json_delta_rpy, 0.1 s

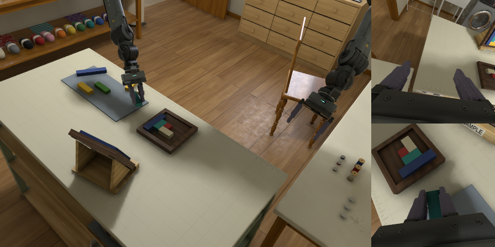R 286 -259 80, 42 40 -81, 69 -72 0, 28. L 387 402 251, 68 -36 -64, -36 -92 13, 94. Base. Camera 1255 179 939, -72 -16 -68, -30 95 10

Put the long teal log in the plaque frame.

{"right": {"position": {"x": 5.6, "y": 25.6, "z": 5.4}, "rotation": {"roll": 0.3, "pitch": -0.3, "yaw": 3.3}, "grip": 0.00}}
